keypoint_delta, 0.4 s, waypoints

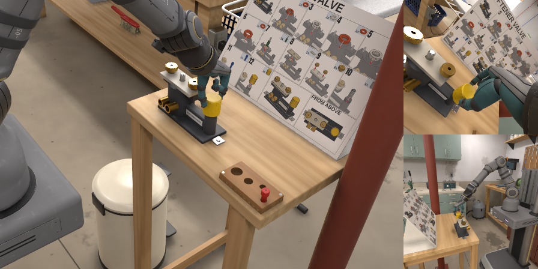R 64 549 826, 0 100 0, 77 0 64, 20, tips 12 17 104, 13 61 105, 5 38 52. Base. Camera 644, 5 62 79, 100 -7 0

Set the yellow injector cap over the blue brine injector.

R499499501497501495505501502t500496500i500504500m500500500 B500500500
